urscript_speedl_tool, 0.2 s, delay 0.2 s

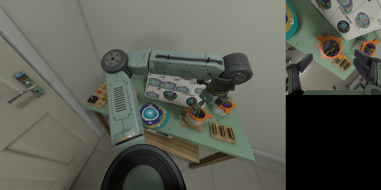R 305 390 284, 18 97 18, 88 -24 41, 112. Base. Camera 561, 0 74 68, 100 0 0

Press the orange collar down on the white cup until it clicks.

speedl(in_tool([-0.016, -0.042, -0.090, -0.40, 0.14, 0.00]), a=5)
rq_move(18)
set_base([0.000, 0.000, 0.00])
